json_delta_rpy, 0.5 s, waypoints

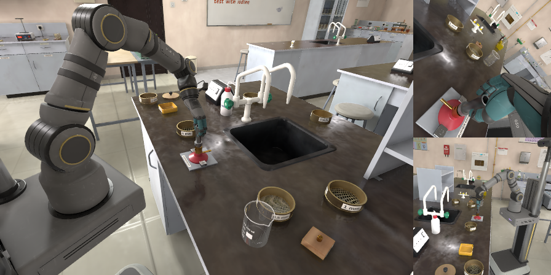R 448 -61 124, 1 0 -100, -49 -87 -1, 29, tips 12 18 104, 20 60 105, 6 60 105. Camera -61 -490 503, 68 52 -52, 62 -78 2

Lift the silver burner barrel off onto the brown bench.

{"arm": {"position": {"x": -1.2, "y": 1.4, "z": -0.3}, "rotation": {"roll": -0.4, "pitch": 0.5, "yaw": -61.8}, "thumb": {"thumb_x": 0.2, "thumb_y": -0.4, "thumb_z": -0.3}, "index": {"index_x": -0.1, "index_y": -0.5, "index_z": 0.3}, "middle": {"middle_x": 0.0, "middle_y": 0.1, "middle_z": 0.0}}}
